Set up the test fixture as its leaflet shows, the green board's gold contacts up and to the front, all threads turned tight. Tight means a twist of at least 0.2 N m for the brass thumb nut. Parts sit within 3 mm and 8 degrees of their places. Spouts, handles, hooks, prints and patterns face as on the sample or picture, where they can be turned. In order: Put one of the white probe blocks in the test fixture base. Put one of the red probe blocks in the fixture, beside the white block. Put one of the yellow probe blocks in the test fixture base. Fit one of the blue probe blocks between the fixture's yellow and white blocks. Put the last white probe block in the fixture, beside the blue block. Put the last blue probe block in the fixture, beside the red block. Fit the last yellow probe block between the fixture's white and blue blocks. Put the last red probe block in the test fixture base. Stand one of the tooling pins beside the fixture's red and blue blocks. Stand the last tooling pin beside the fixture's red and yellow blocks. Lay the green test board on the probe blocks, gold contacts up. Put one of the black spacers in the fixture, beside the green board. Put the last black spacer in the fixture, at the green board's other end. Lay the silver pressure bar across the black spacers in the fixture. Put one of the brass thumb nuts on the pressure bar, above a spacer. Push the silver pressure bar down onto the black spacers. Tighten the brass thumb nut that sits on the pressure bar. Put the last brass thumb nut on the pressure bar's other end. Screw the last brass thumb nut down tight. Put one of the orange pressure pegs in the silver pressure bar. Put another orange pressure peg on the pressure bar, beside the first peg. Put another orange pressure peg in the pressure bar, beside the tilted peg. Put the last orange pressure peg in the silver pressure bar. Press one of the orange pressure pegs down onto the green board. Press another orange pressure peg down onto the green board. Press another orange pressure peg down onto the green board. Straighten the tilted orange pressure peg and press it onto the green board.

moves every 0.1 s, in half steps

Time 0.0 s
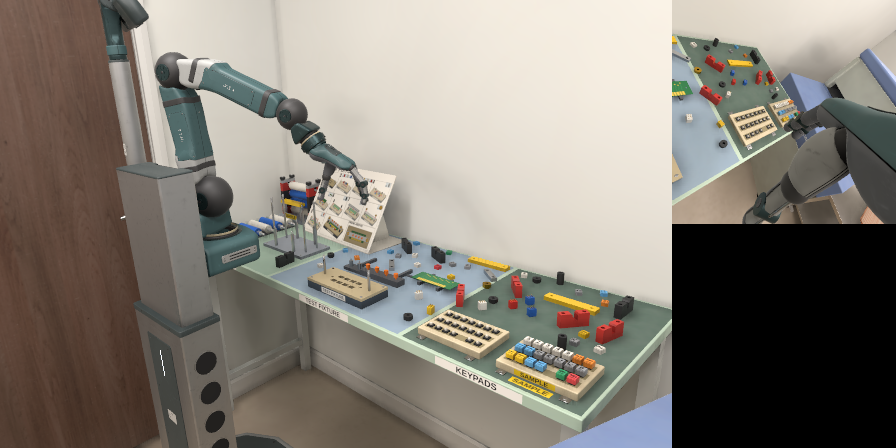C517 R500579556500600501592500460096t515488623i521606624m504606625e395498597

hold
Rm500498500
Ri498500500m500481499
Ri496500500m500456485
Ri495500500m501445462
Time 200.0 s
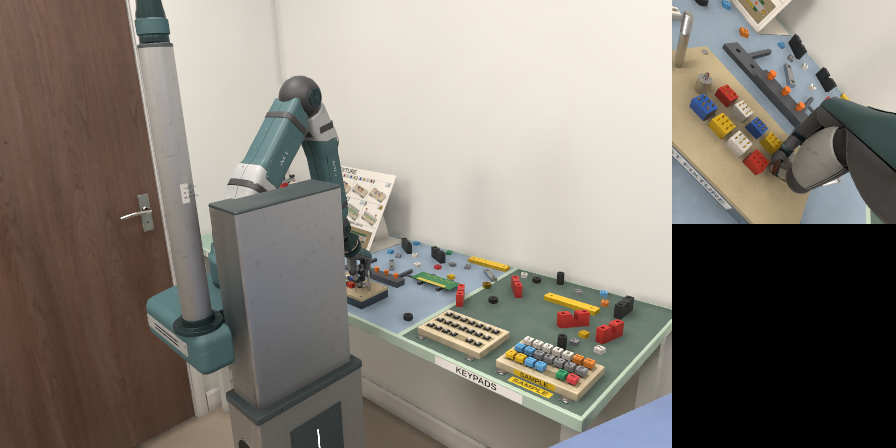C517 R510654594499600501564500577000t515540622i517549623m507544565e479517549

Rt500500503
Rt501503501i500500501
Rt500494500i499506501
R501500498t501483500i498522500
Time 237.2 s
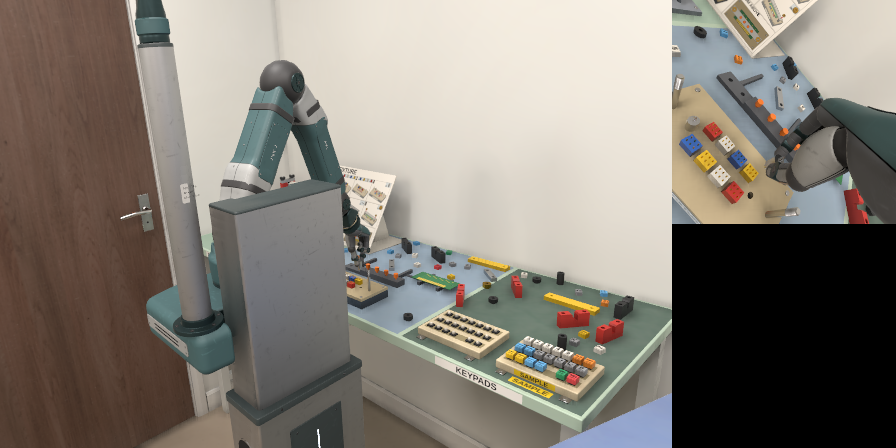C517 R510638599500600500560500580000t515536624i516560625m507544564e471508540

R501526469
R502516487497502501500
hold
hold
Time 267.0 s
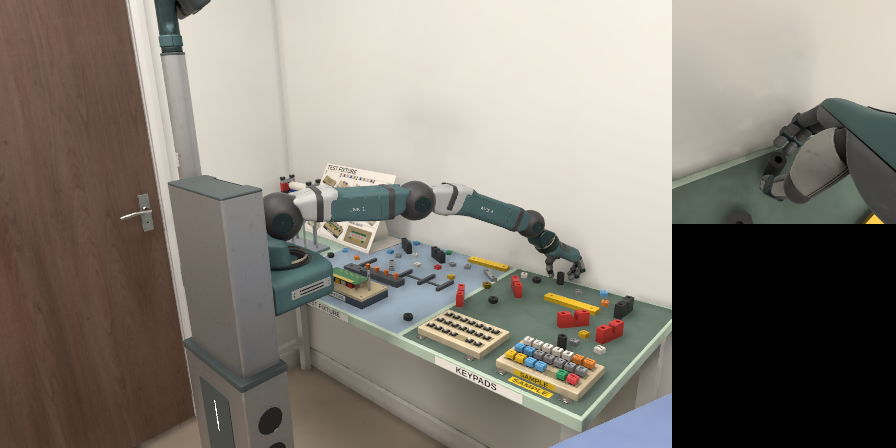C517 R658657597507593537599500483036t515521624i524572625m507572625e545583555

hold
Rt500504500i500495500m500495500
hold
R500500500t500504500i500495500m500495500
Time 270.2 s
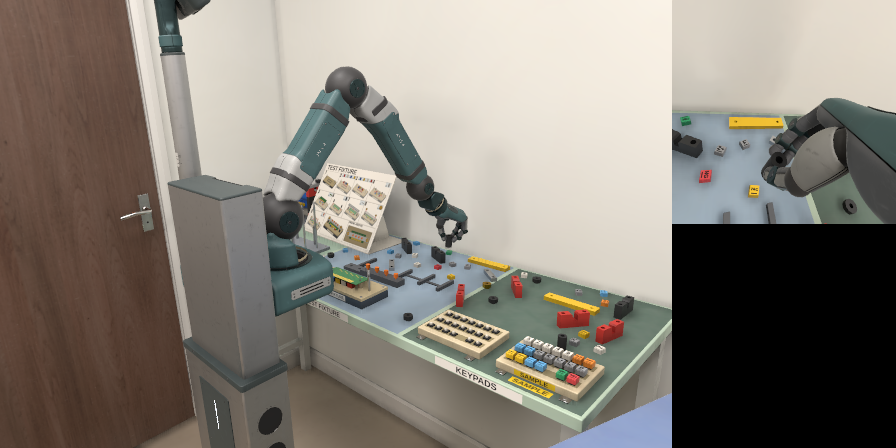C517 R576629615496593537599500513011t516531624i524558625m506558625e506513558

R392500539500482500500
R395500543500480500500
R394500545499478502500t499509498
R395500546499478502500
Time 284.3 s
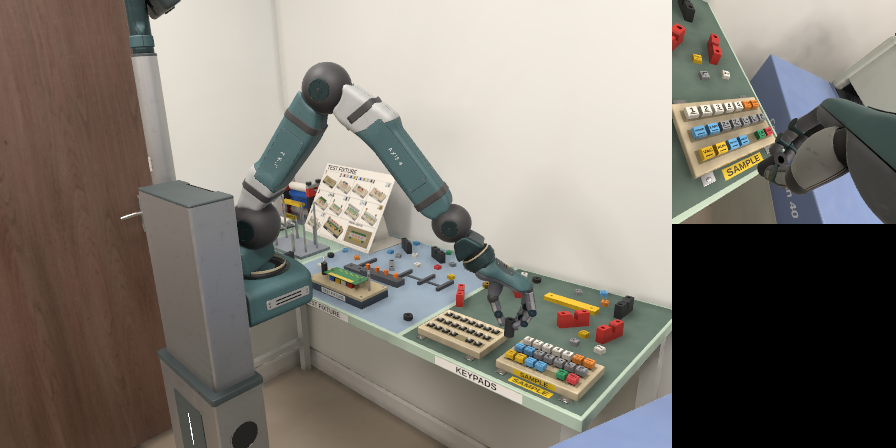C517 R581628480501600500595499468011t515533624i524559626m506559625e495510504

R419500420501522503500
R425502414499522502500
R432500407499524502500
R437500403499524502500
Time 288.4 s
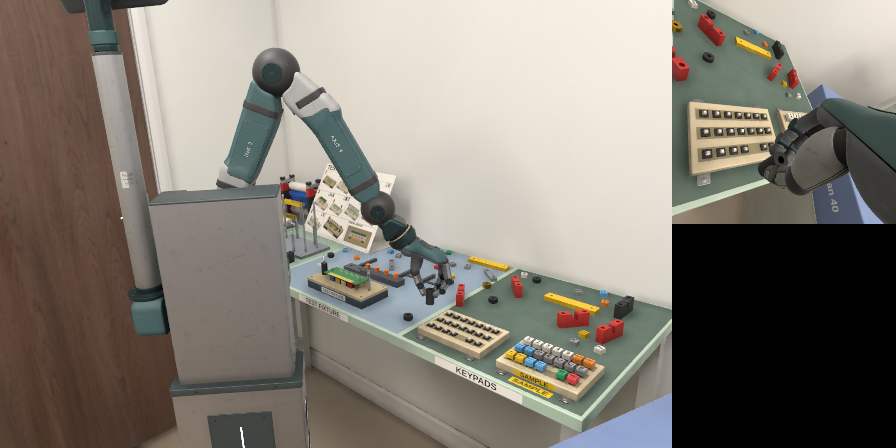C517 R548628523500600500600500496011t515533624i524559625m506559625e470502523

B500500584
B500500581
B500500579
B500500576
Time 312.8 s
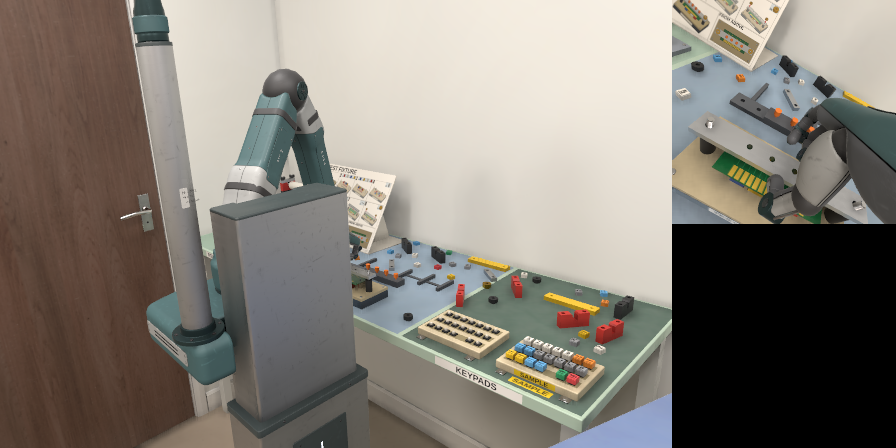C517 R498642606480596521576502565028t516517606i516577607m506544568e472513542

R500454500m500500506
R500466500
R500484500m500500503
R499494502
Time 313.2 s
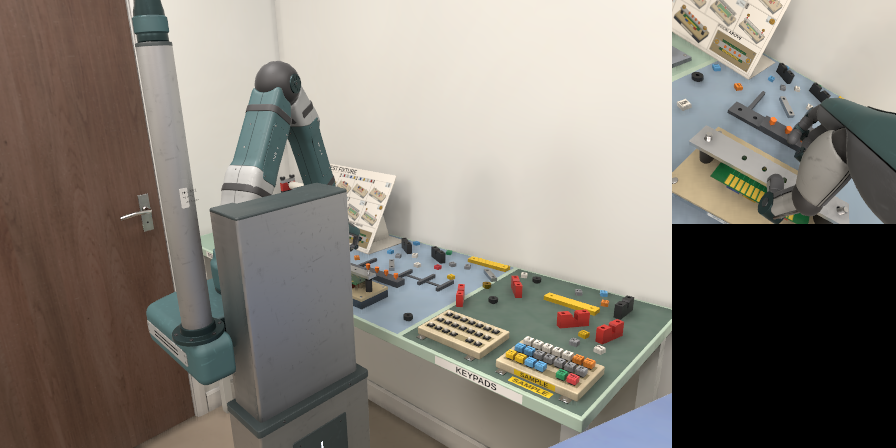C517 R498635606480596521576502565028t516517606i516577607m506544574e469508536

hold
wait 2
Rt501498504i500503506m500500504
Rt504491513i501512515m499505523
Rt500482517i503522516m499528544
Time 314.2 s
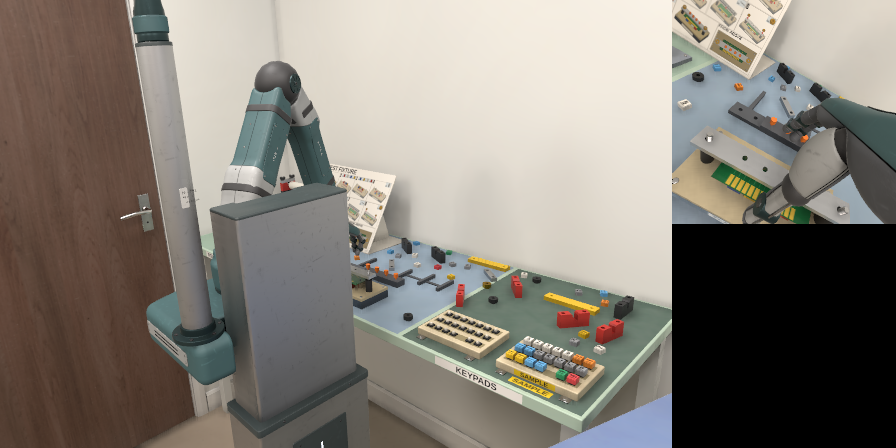C517 R498635606480596521576502565096t516489623i523603625m506601625e469508536

Rm501507500
hold
R503500499t500505502i501494501m500494500
R516502498498502499500t500516502i501488501m500488500
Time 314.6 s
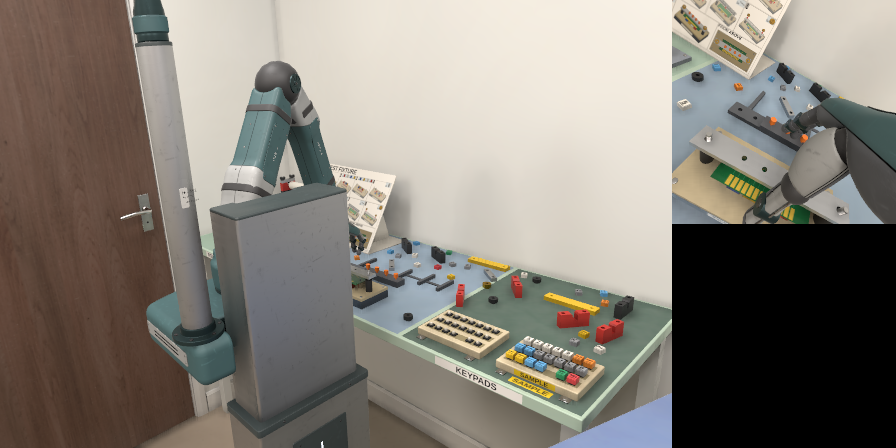C517 R498635606480596521576502565096t515489623i523602625m506604625e469508536

R533504498498504499500t500515501m500488500
R558506495498506496500i500494499m500488500
R580510491496508495500i500494499m500488500
R596512489494510494500i500491499m500488500
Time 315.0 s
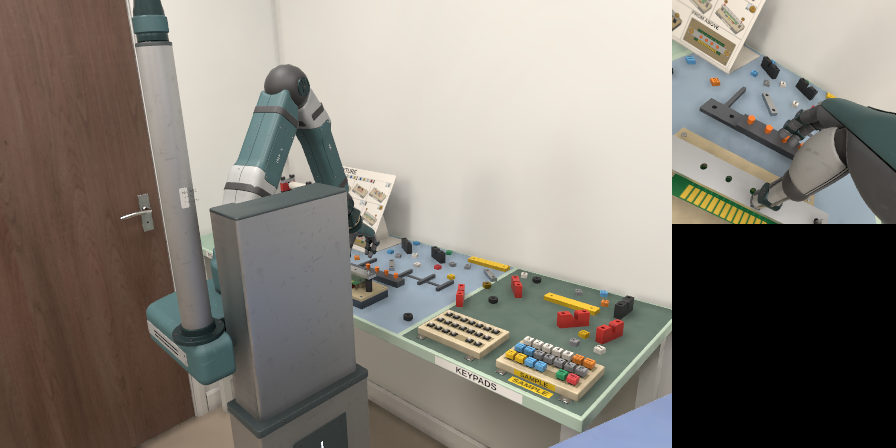C517 R512637605484597519579501561067t515505626i524588626m506586625e473510537

R604512488494510494500t500501498i500491500m500488500
R609512488494508494500t500508499i500489500m500495500
R609512488494508494500t500511500i500495500m500495500
R609512488494506494500t500511500i500495500m500496500
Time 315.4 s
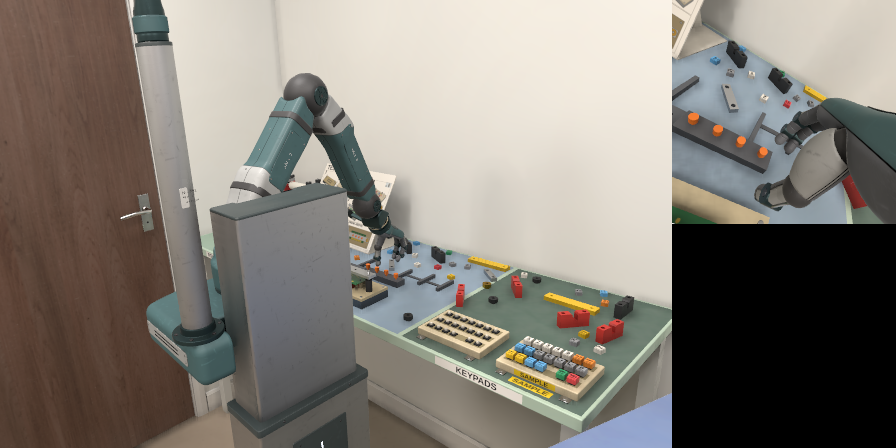C517 R534640603489598515583501556049t515513624i524578626m506577626e483515538

R608512485494506494500t500501500
R608512485494506494500t500504499i500494499m500495499
R607512487494504494500t500501500i500499500m500499500
R606512489494504494500t500505500i500498500m500498500
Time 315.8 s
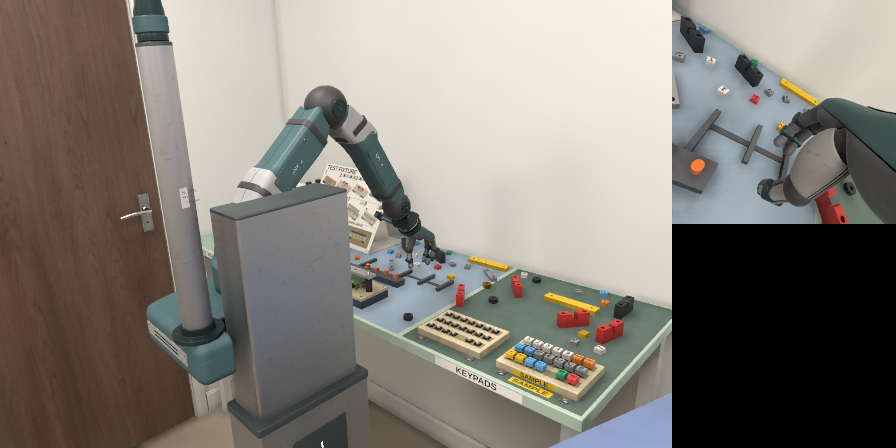C517 R554642601493599511585500553041t515516624i524574625m506573625e494523539

R609512488494502494500t500503500i500501500m500502500
R609512488493502496500t500503500i500498500m500500499
R607512487493502496500t500501500i500501500m500502500
R607512487493502496500
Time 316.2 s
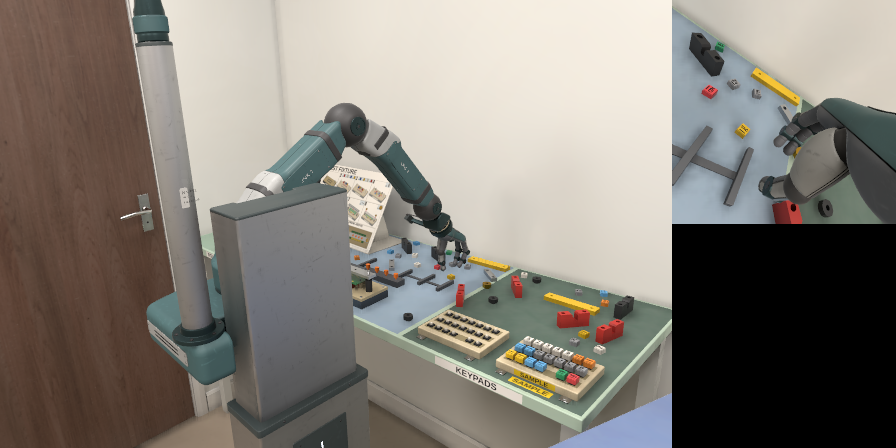C517 R580646599496600505586500551039t515520624i524574625m506574625e504533539

R604512488493500496500i500501500
R599512489494500494500
R590510490494500494500
R569508493
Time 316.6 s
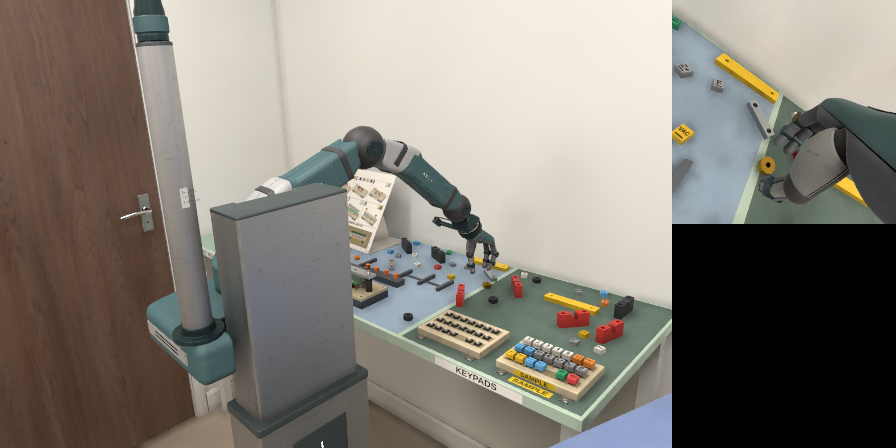C517 R600648597499600501586500551040t515519624i524574625m506575625e514546539

R545506494497500498500
R522502496
hold
hold
hold
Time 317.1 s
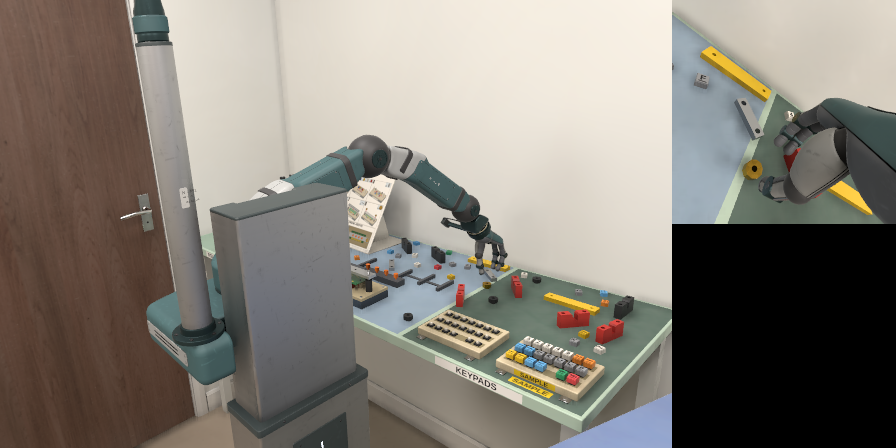C517 R604649596500600500586500551040t515519624i524574625m506575625e516551539

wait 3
R501498498
hold
R500500500
hold
R499502502
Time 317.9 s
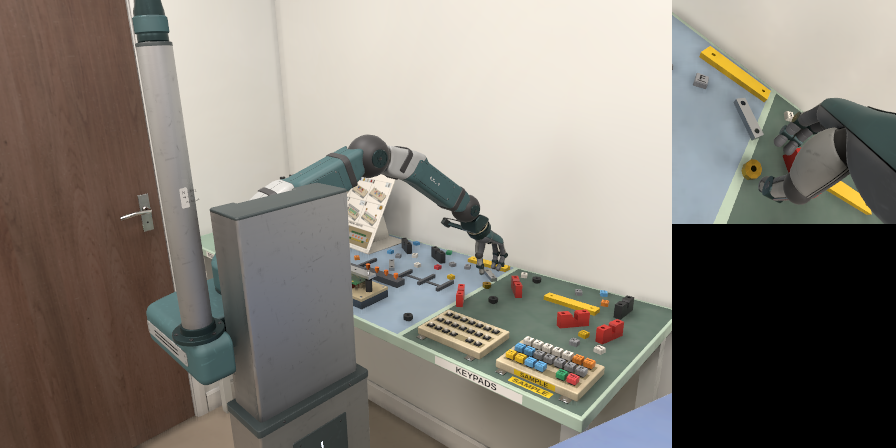C517 R604649596500600500586500551040t515519624i524574625m506575625e516551539

R499514504500498500500
R497530508
R496544509
R497550505500498500500
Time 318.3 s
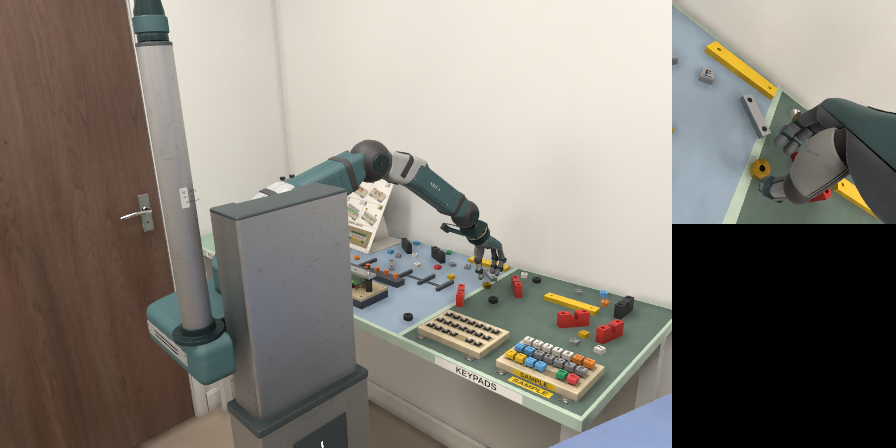C517 R604654597500600500585501552040t515519624i524574625m506575625e517555540

R499542502
R499532502
hold
R500504500
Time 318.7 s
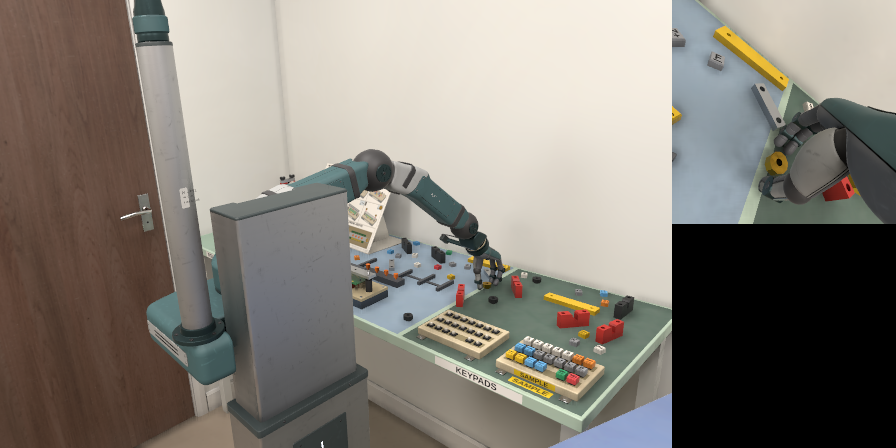C517 R604661598500600500585500553040t515519624i524574625m506575625e518560541

hold
hold
Rt500505500i500495500m500495500
R498498499501502498500
Ri500495500m500495500
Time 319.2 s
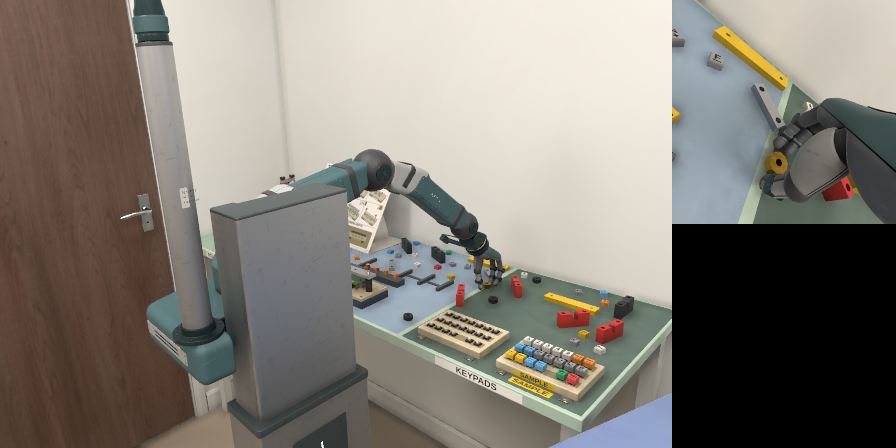C517 R604661598500600500585500552035t515522624i524572625m506572625e518559541

R498500499500500500500t500504500i500495500m500495500
R500500500i500495500m500495500
Rt500504500i500495500m500495500
Rt500504500i500495500m500495500
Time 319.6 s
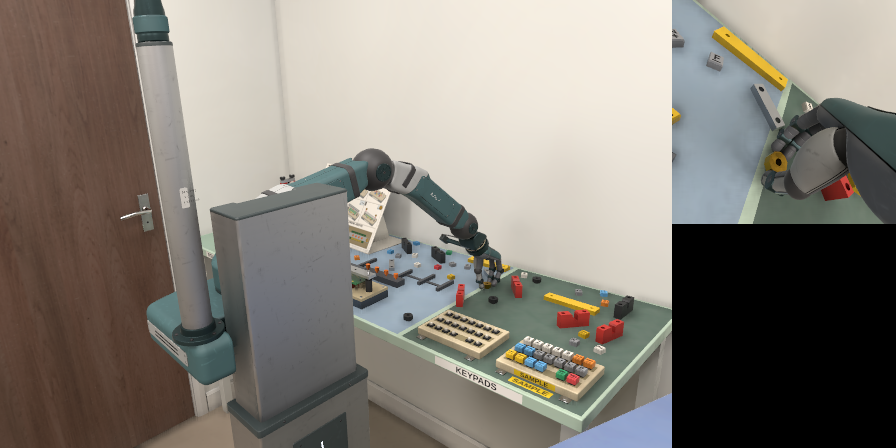C517 R604661597500600500585500552023t516527624i524565625m506565625e518559541

Rt499504500i500495500m500495500
Rt499499500i500495500m500499500
Rt500502500i500499500m500499500
Rt501507499i499498499m500497499
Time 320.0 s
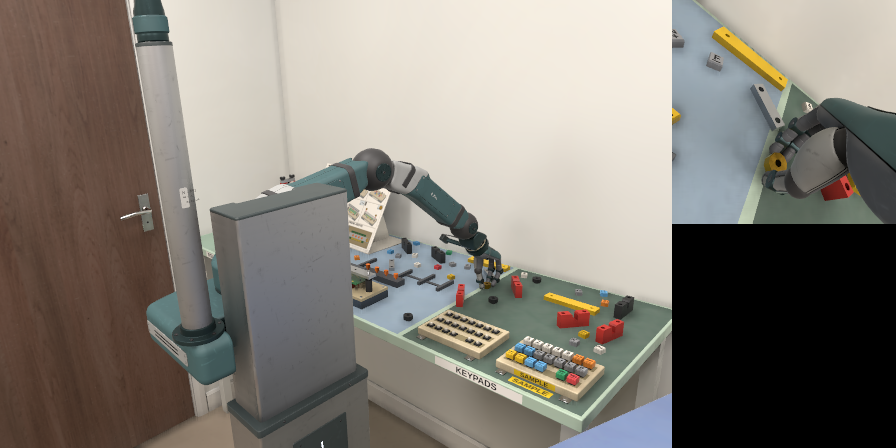C517 R604661597500600500585500552020t515526625i524561626m506563626e518559541

R500498500t501511497i499497498m500496498
R500484500t501509498i499497499
R497466498t501509498i499496499m500495498
R484442487
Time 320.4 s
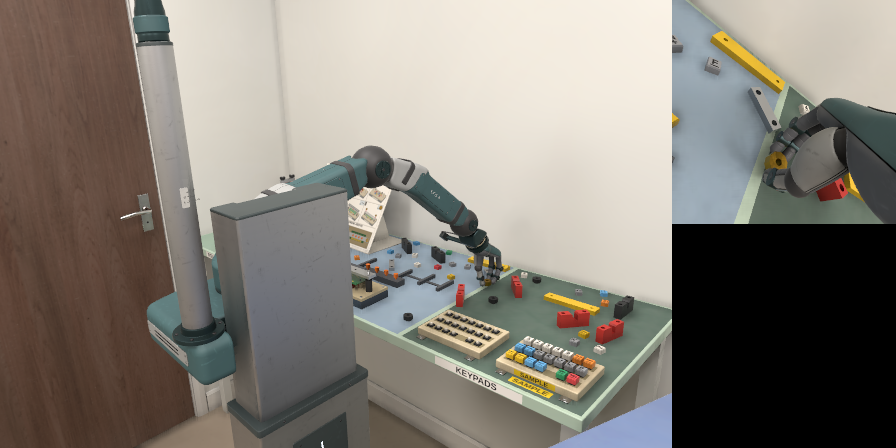C517 R603658597500600500585500552018t516529624i524562625m507563625e518557540

R468426476
R454416465500502500500
R445418456t500510497i499495498m499494498
R437428451t500511497i499494498
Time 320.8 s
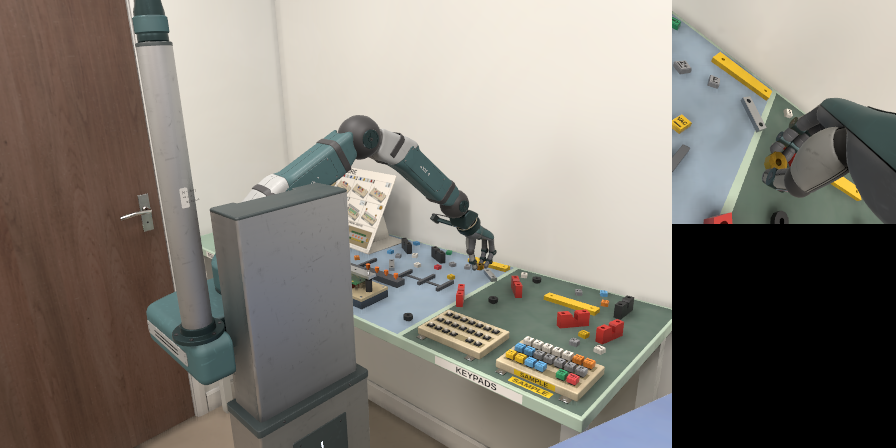C517 R595641590501600501586499552018t516529624i524561625m506562625e510537535

R428442445499502502500
R421466438t501512497m500494498
R417486433499504502500
R414498431
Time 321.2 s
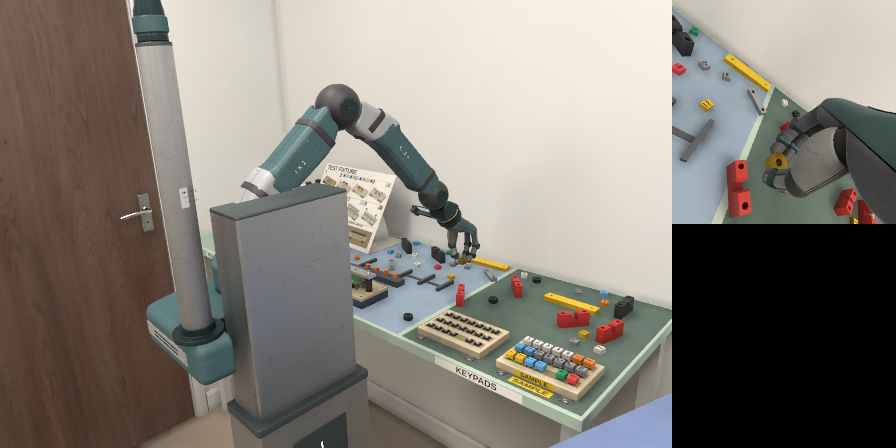C517 R579633578501600501587499550017t515529624i524561625m506562625e499520528

R413502432499504502500
R418502436
R426502441499504502500
R442500454
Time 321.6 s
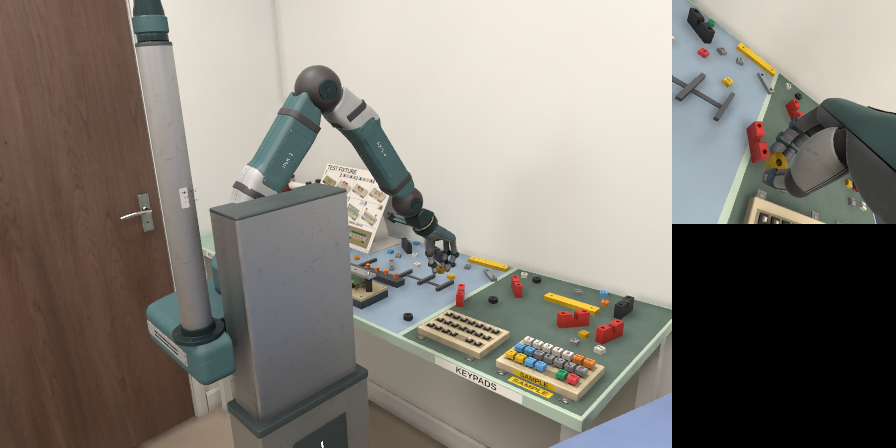C517 R561633564501600501588499548017t515529624i524561625m506562626e490511521

R461500469
R482500483t500510498i500495499
Rt500508498i500496499m500495498
hold
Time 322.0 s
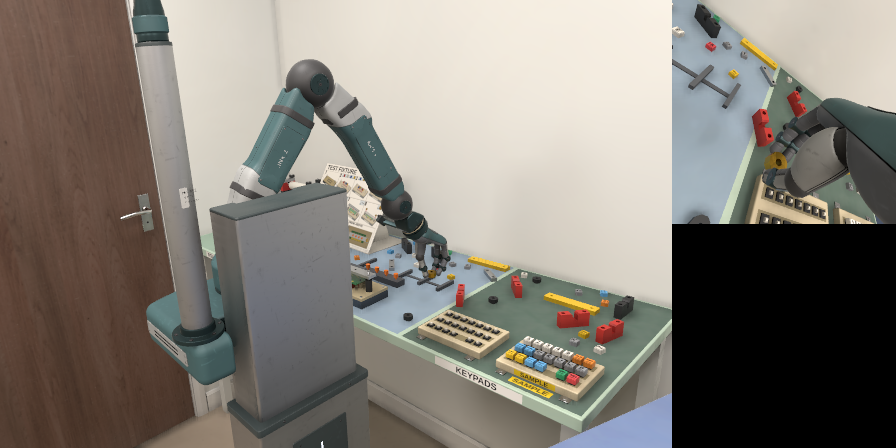C517 R556633560501600500588499547018t515529625i524561625m506562626e487509519

hold
hold
R500500500 B508500500
B522500501
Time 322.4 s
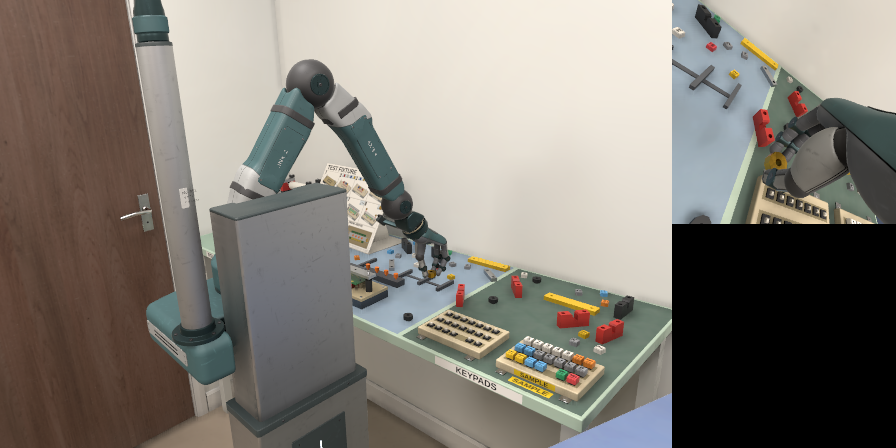C517 R556633560500600500588500547018t515528625i524561625m506562625e487509520

B538500503
B549500504
B556500505
B558500505
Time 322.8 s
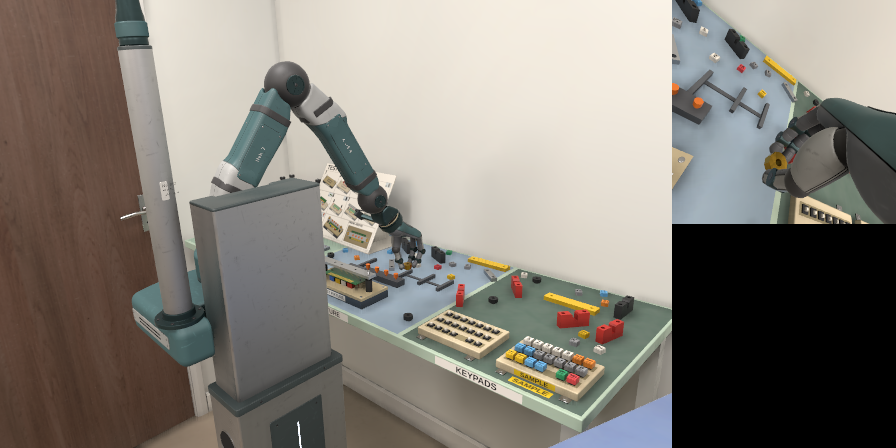C517 R540633579500600500588500548018t515528625i524561625m506562625e474509534

R500500500 B554500505
B545500504
B532500503
B516500502
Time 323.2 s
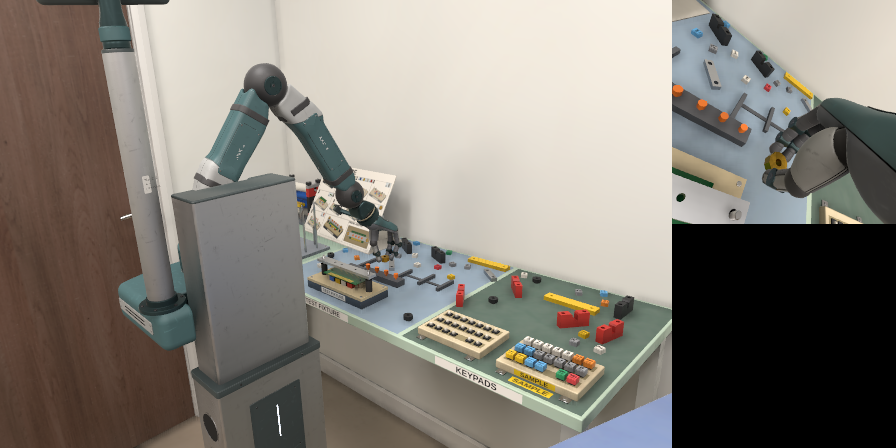C517 R528633593501600500587500549018t515528625i524561625m506562625e460509549

hold
hold
hold
hold
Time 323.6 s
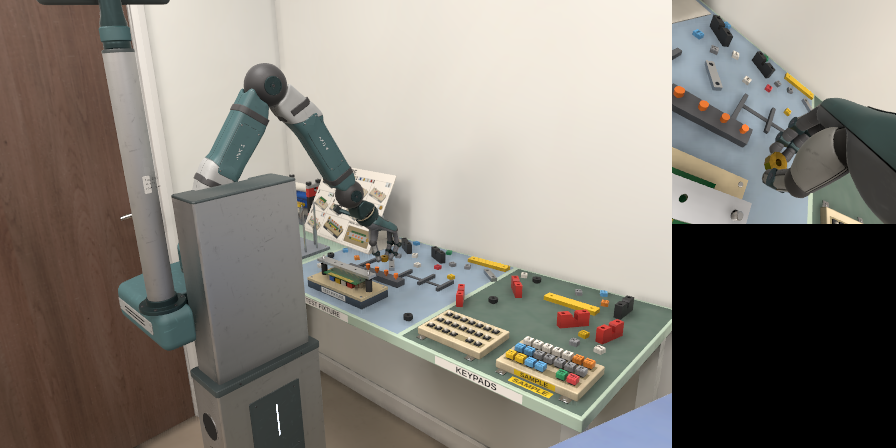C517 R528633593500600500587500549018t515528625i524561625m506562625e460509550

hold
hold
hold
hold
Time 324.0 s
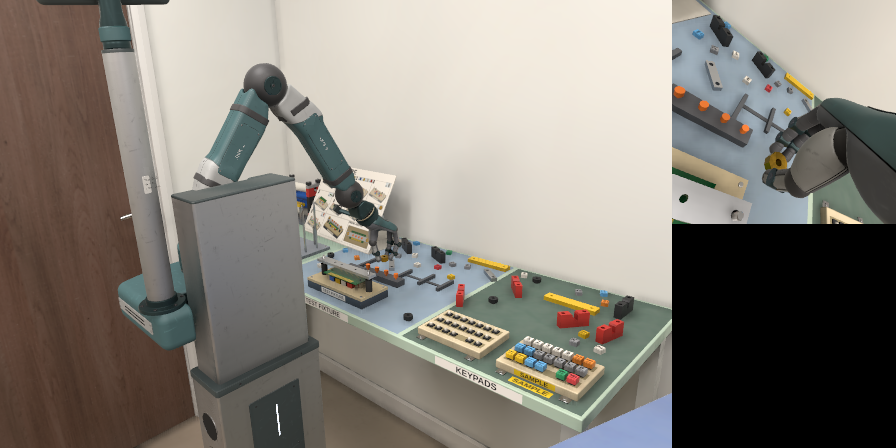C517 R528633593500600500587500549018t515528625i524561625m506562625e460509550

R486498493
R471496483500498500500
R450494474498498499500
R441496470497498501500
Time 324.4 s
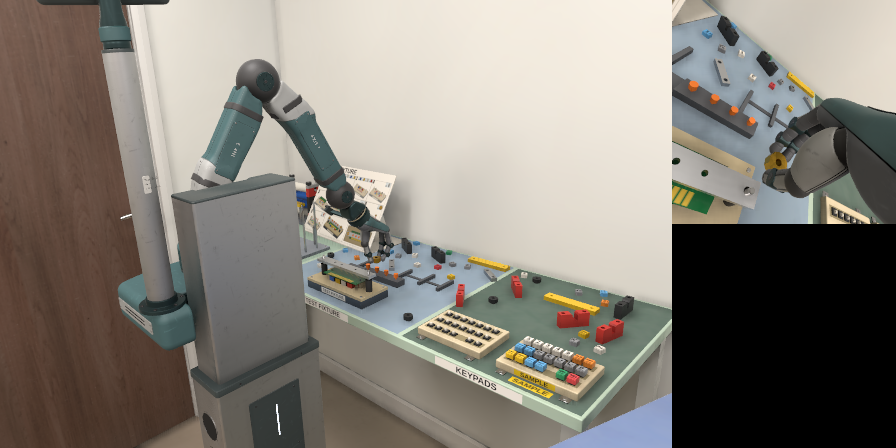C517 R520632589501600500586500550018t515528625i524561625m506562625e456506548

R455512477
R479530488
R495532497
R498526499t501509498i499497499
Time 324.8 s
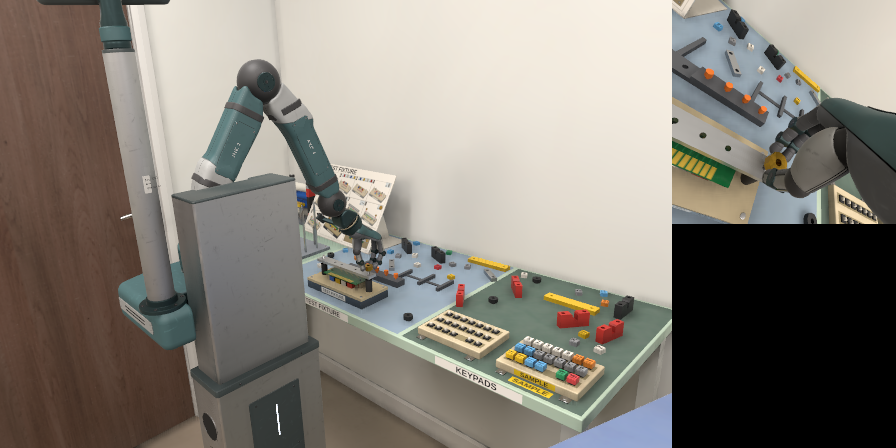C517 R516638586500600499586500551018t515528625i524561625m506562625e456507548

R498520499
R500520500
hold
hold
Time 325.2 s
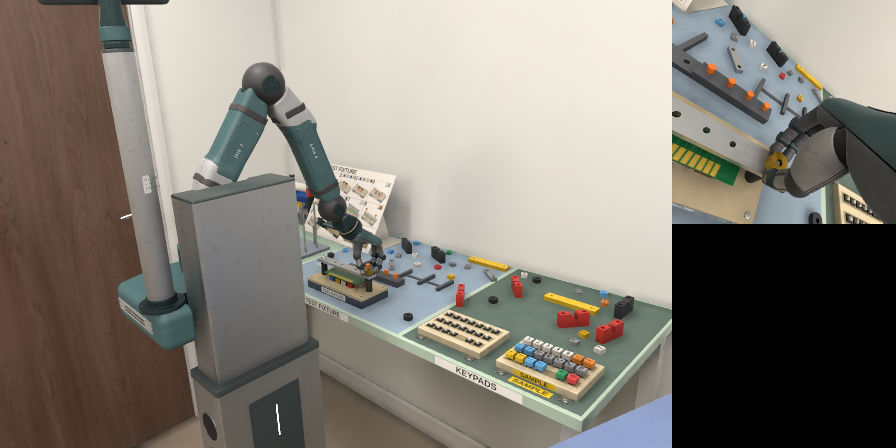C517 R516640586500600499586500551018t516528625i524561625m506562625e459508550

R498504499t501511497
Ri499496499
Rt501512497i499495499m500494498
R500496500
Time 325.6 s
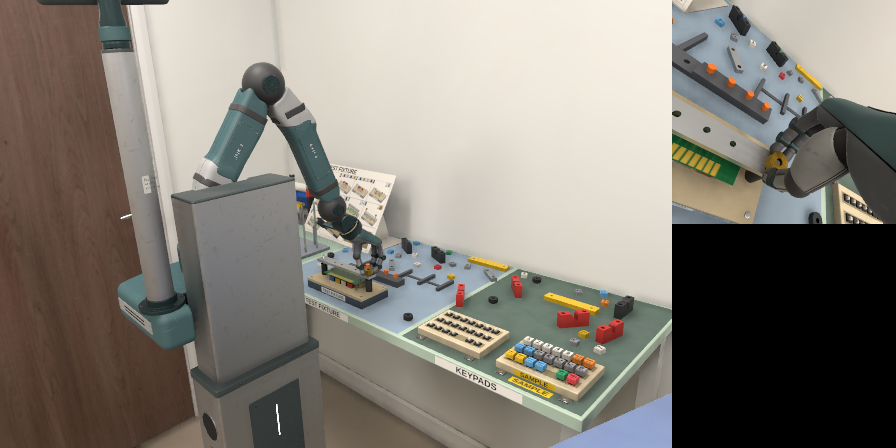C517 R516640586500600499586500551017t516529624i524561625m506562625e459508550

R500486500
R500476500t500510497m500495498
R498470499t500508498i499496499
R500472500
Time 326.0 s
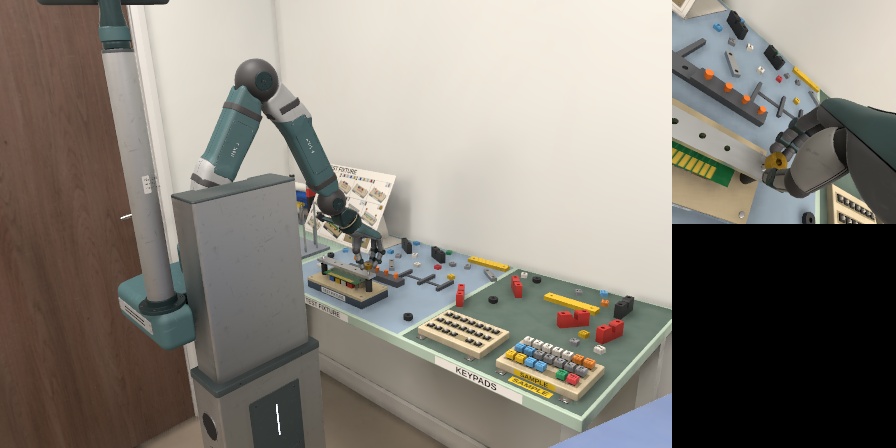C517 R516635586500600499586500551018t516529624i524561626m507562625e455506548

R500476500t500509498
R499486502
hold
hold
hold
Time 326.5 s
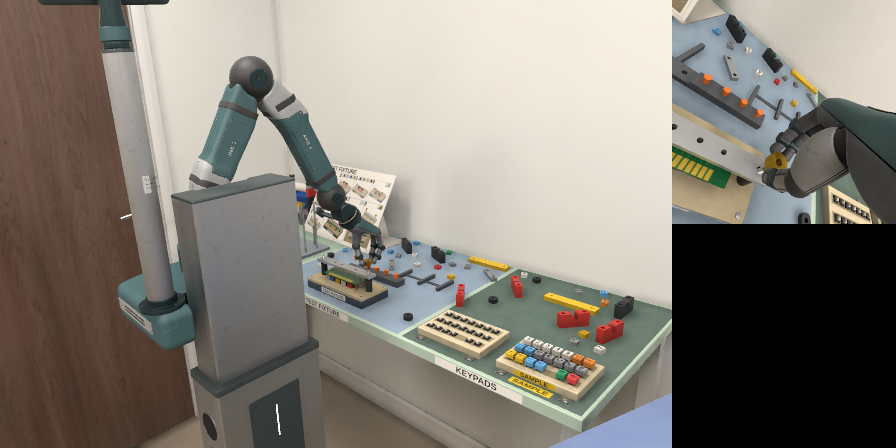C517 R516633586500600499586500551018t516528624i524561626m507562625e453505546

hold
hold
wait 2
R500508500502502497500
R500516500505502496500
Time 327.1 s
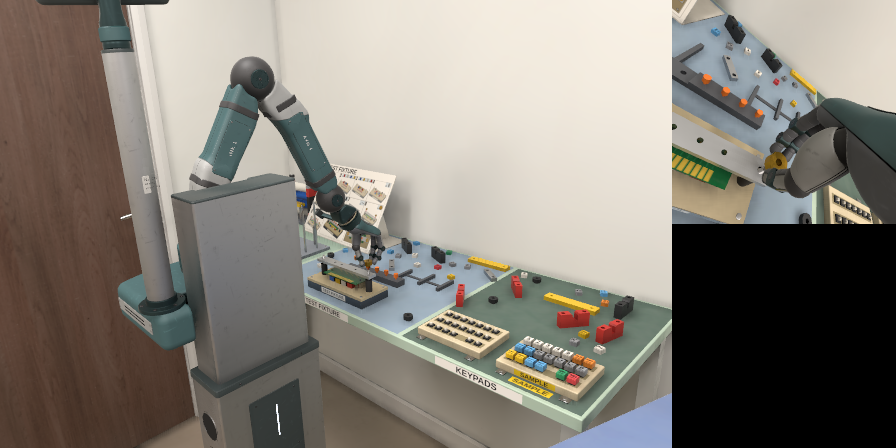C517 R516634586501600500587499550018t516528624i524561626m507562625e453505547

R500520500
R500520500
R500520500500500500500
R500518500
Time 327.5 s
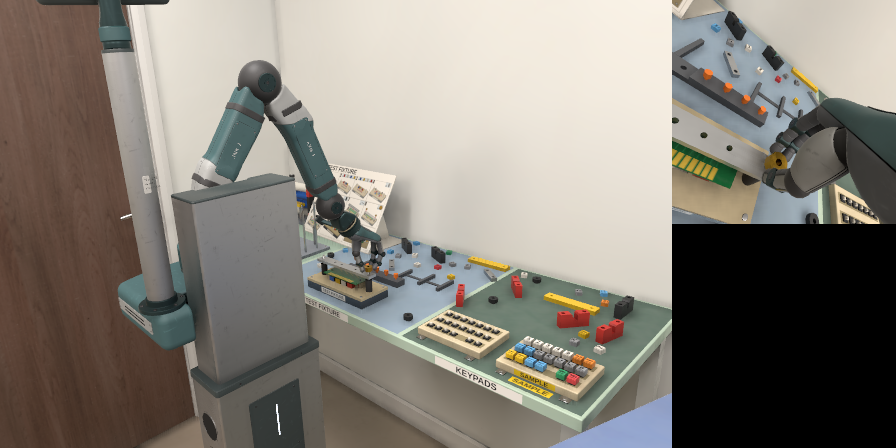C517 R516638586502600501587498550018t516528624i524561626m507562625e457507549

R500518500
R500516500
hold
hold
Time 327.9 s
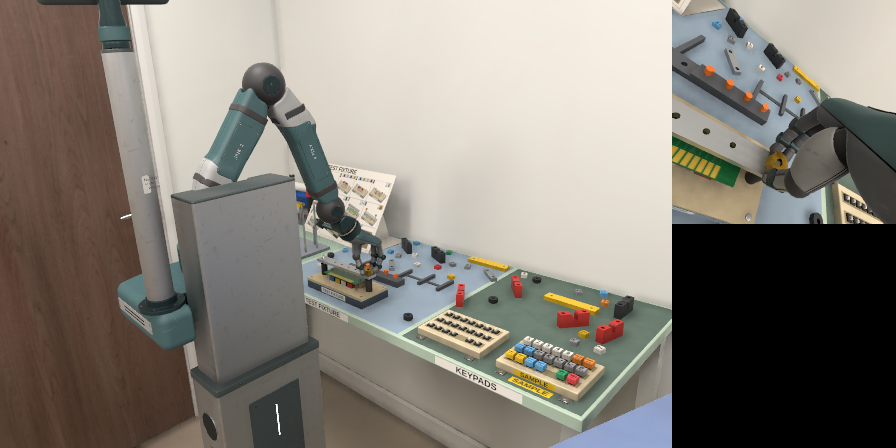C517 R516640586502600501587498550018t516528624i524561626m507562625e459508550

R500496500t500511498
R500488500t500512497i500495499
R500478500t500511497i500496499
R500470500t500509498i500497499m500496499
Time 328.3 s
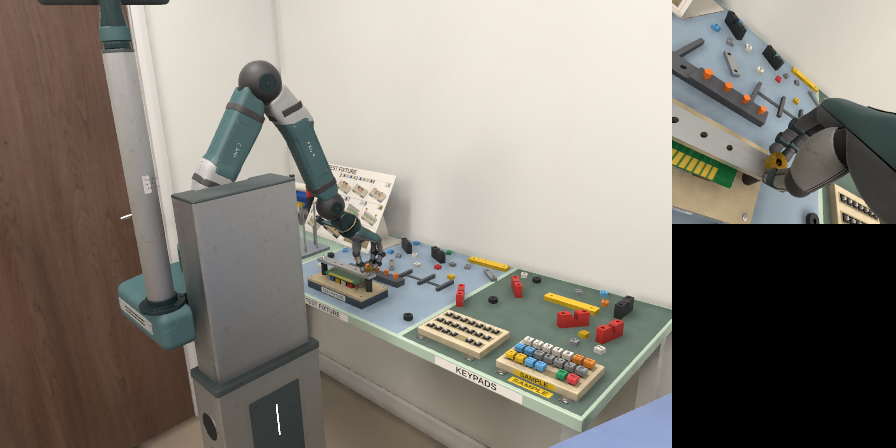C517 R516637586502600501587498550017t516529624i524561626m507562625e457507549

R500470500
R500476500
R500486500m499495498
hold
